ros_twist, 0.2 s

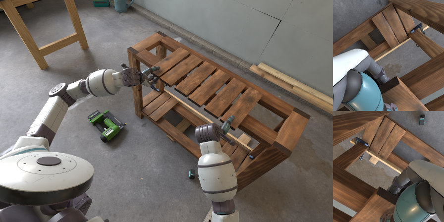R 987 -262 790, 100 -1 -1, -1 0 -100, 19, tips 21 38 153, 30 78 154, 6 76 155. L 984 259 792, 100 2 0, 0 0 100, 20, tips 21 -37 153, 30 -77 155, 6 -77 155. Base. Camera 337 -342 1585, 47 36 -80, 67 -74 6

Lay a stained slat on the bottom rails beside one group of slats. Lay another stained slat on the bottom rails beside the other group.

right_twist: {linear: {x: 0.000, y: 0.000, z: 0.000}, angular: {x: 0.00, y: 0.00, z: 0.00}}
right_gripper: {position: 0.011}
right_thumb: {thumb_x: 0.000, thumb_y: 0.005, thumb_z: 0.000}
right_index: {index_x: 0.000, index_y: -0.013, index_z: 0.000}
right_middle: {middle_x: 0.000, middle_y: -0.015, middle_z: 0.000}
left_twist: {linear: {x: 0.000, y: 0.000, z: 0.000}, angular: {x: 0.00, y: 0.00, z: 0.00}}
left_gripper: {position: 0.017}
left_thumb: {thumb_x: 0.000, thumb_y: -0.011, thumb_z: 0.000}
left_index: {index_x: 0.000, index_y: -0.014, index_z: 0.001}
left_middle: {middle_x: 0.000, middle_y: -0.018, middle_z: 0.002}
cmd_vel: {linear: {x: 0.000, y: 0.000}, angular: {z: 0.00}}
